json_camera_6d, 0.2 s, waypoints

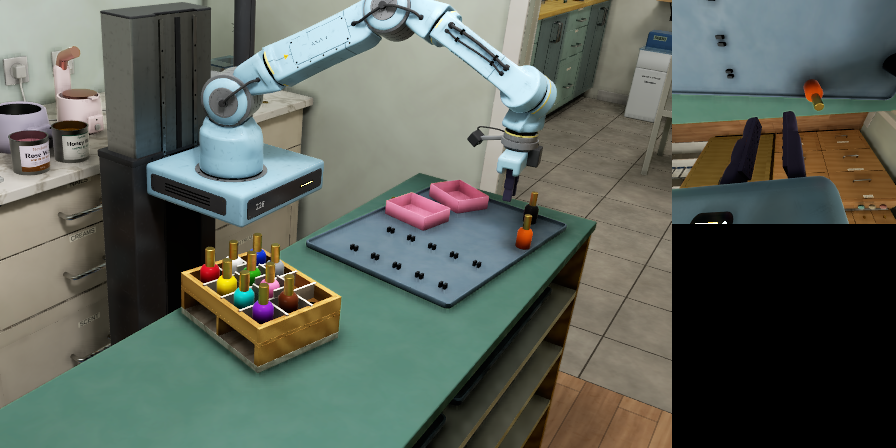R 344 -67 1442, -7 91 40, 42 -34 84, 26. Base. Camera 1524, 7 -91 -41
{"arm": {"position": [0.344, -0.067, 1.442], "rotation": [-0.903, -0.227, 0.365, 0.425, -0.339, 0.840], "gripper": 0.026}, "base": [0.000, 0.000, 0.000]}

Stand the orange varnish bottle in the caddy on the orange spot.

{"arm": {"position": [0.383, -0.070, 1.468], "rotation": [-0.927, -0.214, 0.310, 0.369, -0.360, 0.857], "gripper": 0.026}, "base": [0.000, 0.000, 0.000]}
